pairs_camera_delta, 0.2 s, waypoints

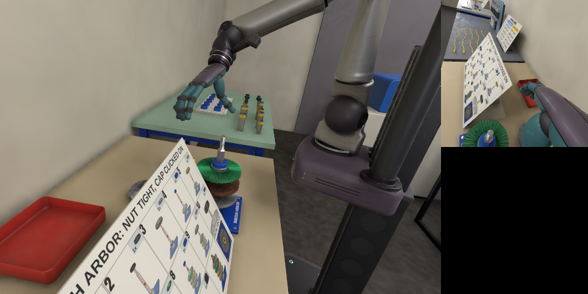R -23 -78 617, 10 98 18, -73 20 -66, 96, tips 15 -31 112, 21 123 112, 4 125 113, -13 125 110, -29 121 89. Base. Camera 478, 11 -90 -41

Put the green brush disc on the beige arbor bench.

position x=+38 y=+18 z=-2 rotation rx=+0.1 ry=-1.6 rz=-1.3 thumb thumb_x=+0 thumb_y=+0 thumb_z=+0 index index_x=+0 index_y=+0 index_z=+0 middle middle_x=+0 middle_y=+0 middle_z=+0 ring ring_x=+0 ring_y=+0 ring_z=+0 little little_x=+0 little_y=+0 little_z=+0 | base forward=+0 left=+0 turn_left=+0.0
